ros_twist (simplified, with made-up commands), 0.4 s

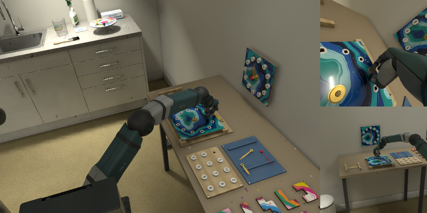R 409 -670 26, 1 -1 -100, 46 -89 1, 0, tips 17 39 105, 19 51 106, 6 43 74. Base. Camera -478 -182 872, 77 -19 -61, -30 -95 -9

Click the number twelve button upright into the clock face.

twist: {linear: {x: 0.000, y: 0.000, z: -0.010}, angular: {x: 0.00, y: 0.00, z: 0.00}}
gripper: {position: 0.000}
thumb: {thumb_x: 0.000, thumb_y: 0.003, thumb_z: -0.004}
index: {index_x: 0.001, index_y: -0.002, index_z: -0.002}
middle: {middle_x: 0.000, middle_y: 0.000, middle_z: 0.000}
cmd_vel: {linear: {x: 0.000, y: 0.000}, angular: {z: 0.000}}
